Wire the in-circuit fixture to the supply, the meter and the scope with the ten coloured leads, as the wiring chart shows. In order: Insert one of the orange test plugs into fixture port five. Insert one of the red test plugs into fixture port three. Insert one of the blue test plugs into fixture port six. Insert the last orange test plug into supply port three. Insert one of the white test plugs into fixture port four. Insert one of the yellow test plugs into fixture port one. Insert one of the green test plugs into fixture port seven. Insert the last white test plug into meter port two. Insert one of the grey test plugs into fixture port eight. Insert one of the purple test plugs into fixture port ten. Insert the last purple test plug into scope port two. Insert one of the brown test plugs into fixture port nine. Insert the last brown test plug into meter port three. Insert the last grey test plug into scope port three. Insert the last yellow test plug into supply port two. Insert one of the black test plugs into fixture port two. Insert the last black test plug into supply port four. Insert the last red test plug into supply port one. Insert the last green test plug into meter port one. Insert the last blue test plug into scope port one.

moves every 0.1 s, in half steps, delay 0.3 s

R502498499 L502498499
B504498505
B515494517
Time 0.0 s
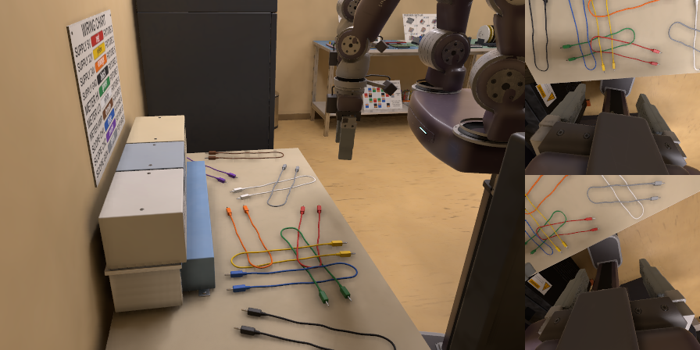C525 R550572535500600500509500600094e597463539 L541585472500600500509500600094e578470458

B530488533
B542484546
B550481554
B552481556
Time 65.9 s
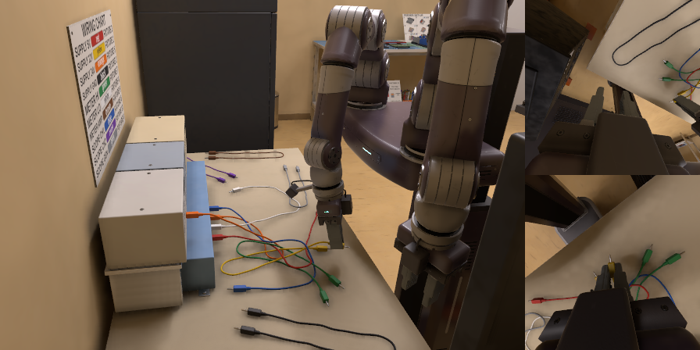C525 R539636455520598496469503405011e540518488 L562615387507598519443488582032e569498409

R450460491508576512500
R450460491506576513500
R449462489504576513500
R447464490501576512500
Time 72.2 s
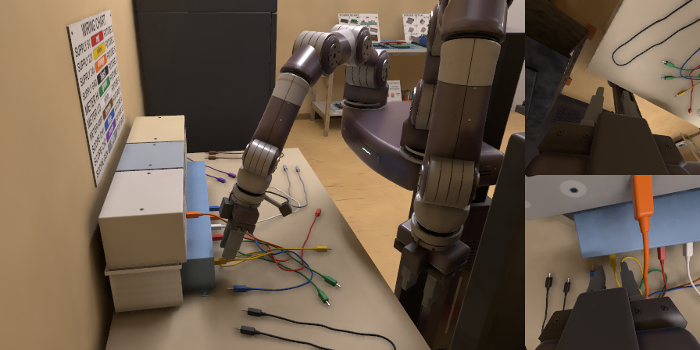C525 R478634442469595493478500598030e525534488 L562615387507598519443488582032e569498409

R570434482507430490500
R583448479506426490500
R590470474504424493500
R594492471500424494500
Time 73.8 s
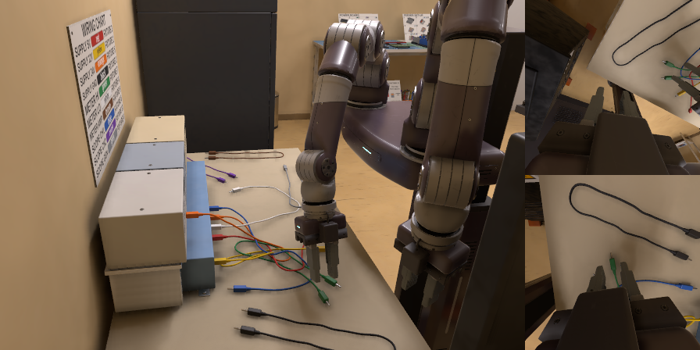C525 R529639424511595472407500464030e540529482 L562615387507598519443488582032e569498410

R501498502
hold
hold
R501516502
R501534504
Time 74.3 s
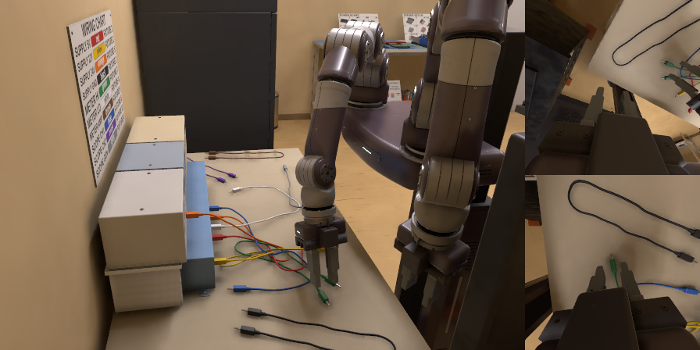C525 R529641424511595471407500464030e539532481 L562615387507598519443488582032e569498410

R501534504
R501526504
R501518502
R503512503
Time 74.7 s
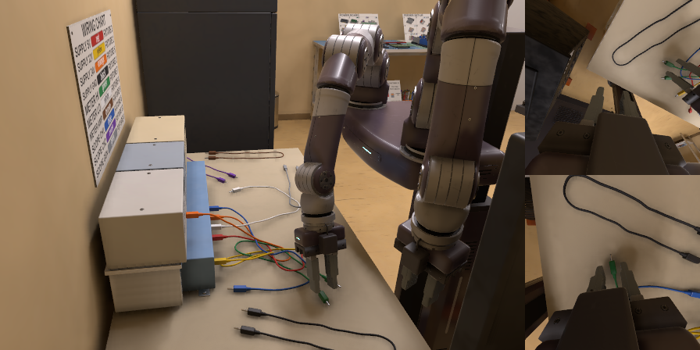C525 R529646424511595472407500464030e539536480 L562615387507598519443488582032e569498410

R502508501
R501506502
hold
R501500502
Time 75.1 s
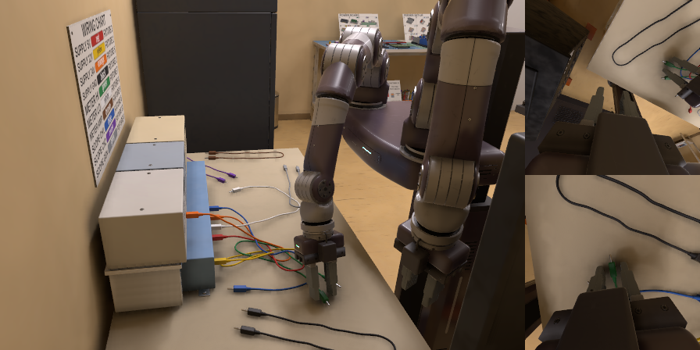C525 R529650424511595471407500464030e539540480 L562615387507598519443488582032e569498410

hold
R502498501500498500470
hold
hold
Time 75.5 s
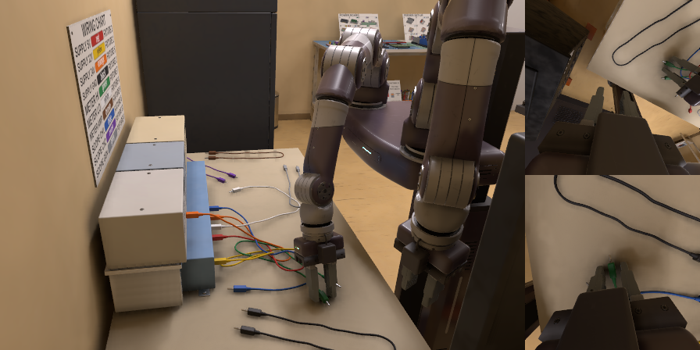C525 R529650424511595471407500464030e539540480 L562615387507598519443488582032e569498410

R501498504
hold
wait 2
R501490502
R501480502
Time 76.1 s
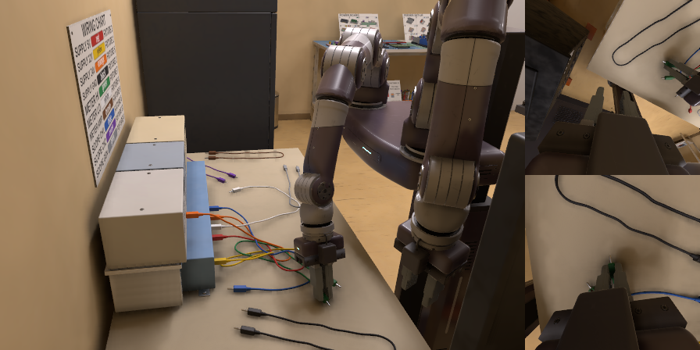C525 R529650424512595472407500463011e539540480 L562615387507598519443488582032e569498410

R501464504500502500500
R498450509500504500500
R494440523502510499500
R488436537506518498500
R478436556508530500500e500464515 Le497496490
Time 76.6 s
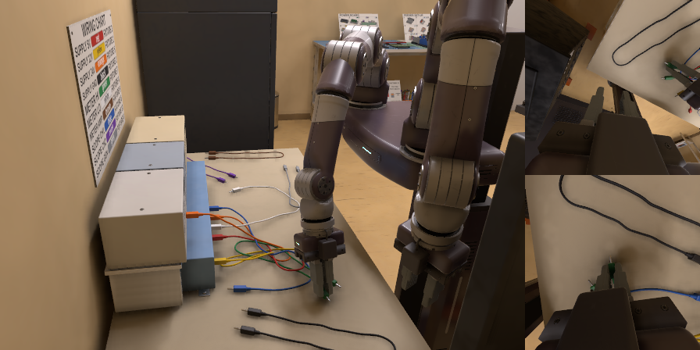C525 R529645424511595471407500464011e539534481 L562615387507598519443488582032e569498410

R473440574510538499500
R469448588508544500500
R465454597508548500500
R464460602510548499500
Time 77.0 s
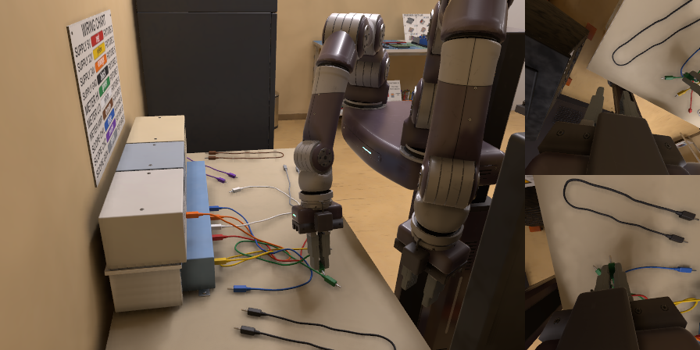C525 R526632433507596473402502480011e539519489 L562615387507598519443488582032e569498409

R462466602510548499500
R458472601507548502500
R454476600505548503500
R447480598505550503500
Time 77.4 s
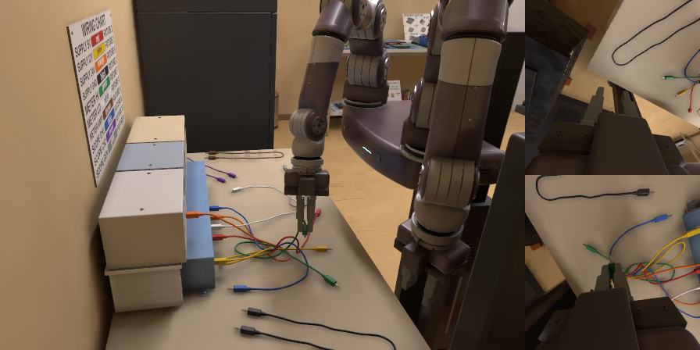C525 R518622454499597477401502515011e537506500 L562615388507598519443488582032e569498409

R437488595505550503500
R430496590504548505500
R423500588502548506500
R421500589500550506500
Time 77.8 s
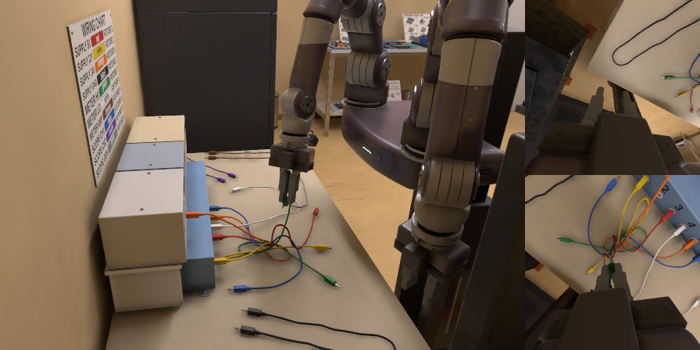C525 R509617471491598481411501546011e535499508 L562615387507598519443488582032e569498408

R421500587500550506500
R418500585498548507500e471512546 Le501500502
R420504583496548507500e476520546 Le500502500
R426518575496546509500
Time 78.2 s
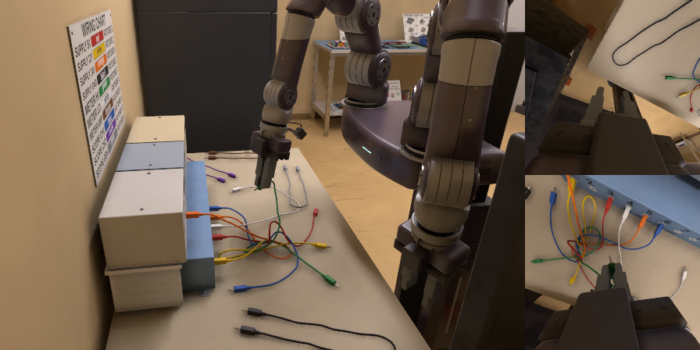C525 R492617492481597487436498577011e525499519 L562615387507598519443488582032e569498408

R435532564496542509500
R450546550496536507500
R462560536495526505500
R475562522497514505500
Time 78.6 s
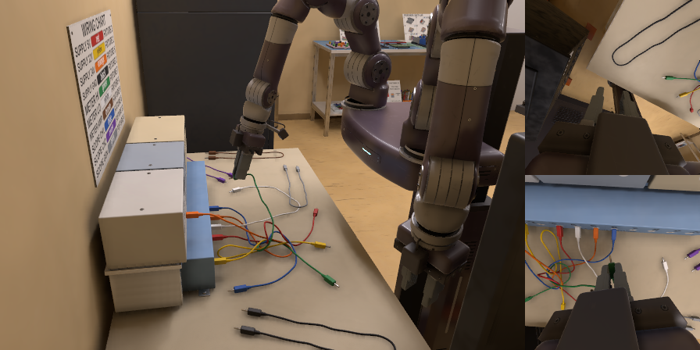C525 R476621508473596492466498594011e521506528 L562615388507598519443488582032e569498409

R486558510499506504500
R493548504
R497536503
R499522502
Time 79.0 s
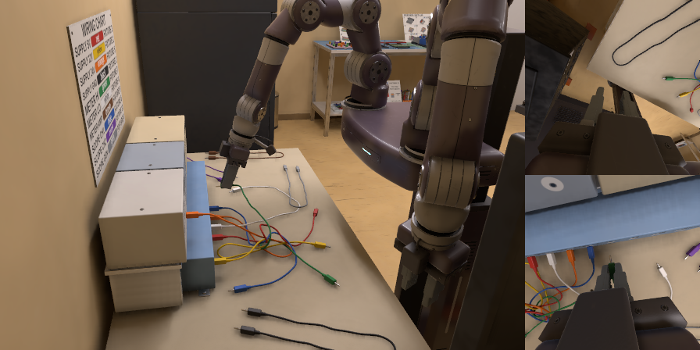C525 R469634514469595494482500598011e519521530 L562615387507598519443488582032e569498409

R501512502
R501506502
hold
hold
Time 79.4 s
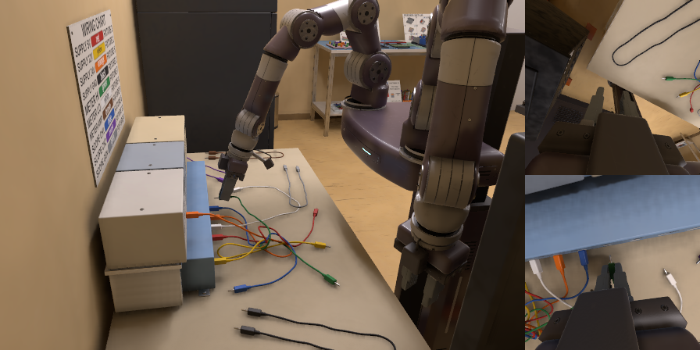C525 R468641514468595494482500598011e519527530 L562615387507598519443488582032e569498409

hold
hold
R496498501499500502500
R489498499497500505500
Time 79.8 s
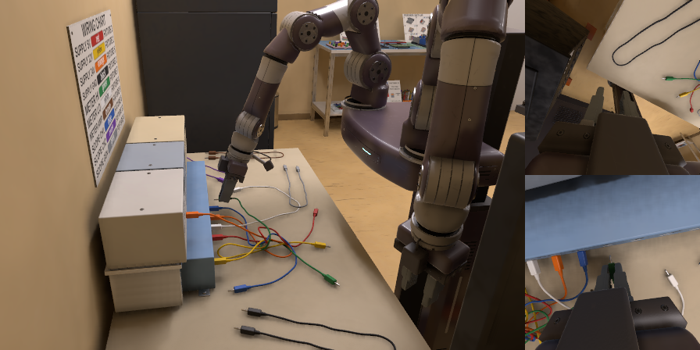C525 R468642514468595494482500598011e519527530 L562615387507598519443488582032e569498409

R487500499499500504500
R485498500
R487498499
R485498498
R485500500
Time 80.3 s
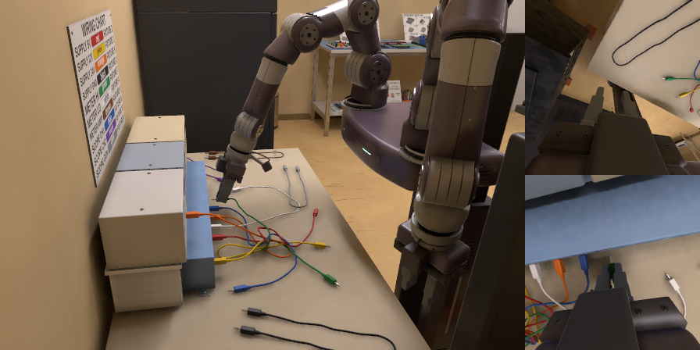C525 R466642513466594494482500598011e519528530 L562615387507598519443488582032e569498409

R483498499
R479496498
R477498498
R477498498
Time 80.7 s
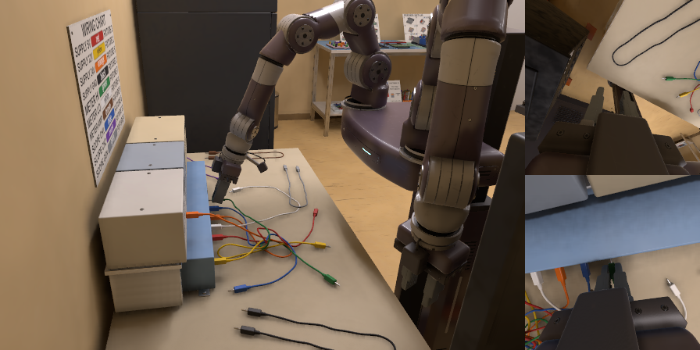C525 R463642513466594494482500598011e516529529 L562615387507598519443488582032e569498409

R474498497
hold
hold
R490498501
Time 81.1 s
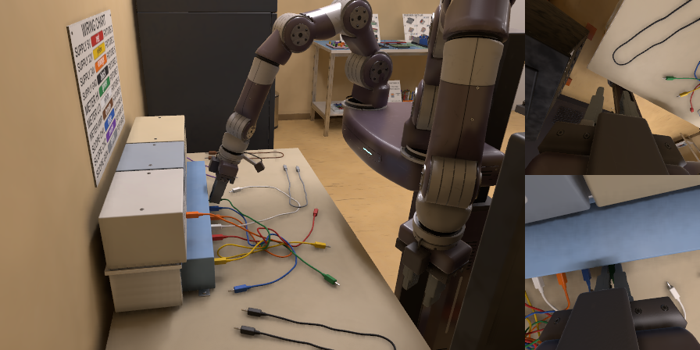C525 R461642512467594494482500598011e513528529 L563615387507598519443488582032e569498409

R498498501
R499498502
hold
hold
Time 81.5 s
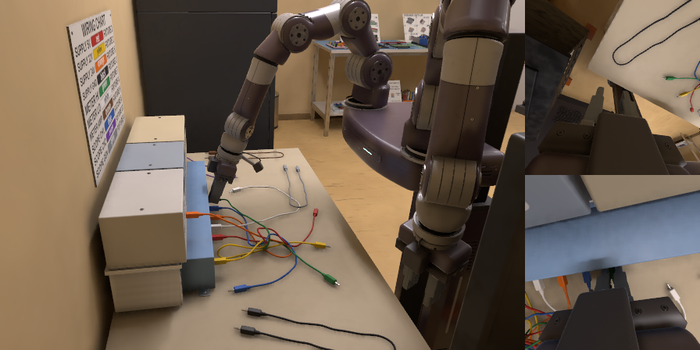C525 R460642512467594494482500598011e513528529 L563615387507598519443488582032e569498409

hold
R501498502499500502519
R502498501
R504500501500500500500
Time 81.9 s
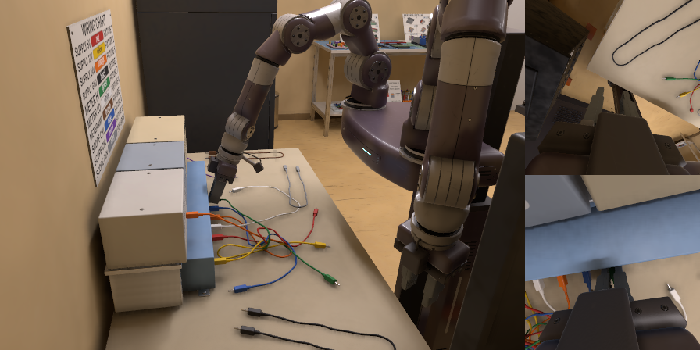C525 R460642512466594494482500598011e513529529 L562615387507598519443488582032e569498409

hold
R502498501
hold
hold
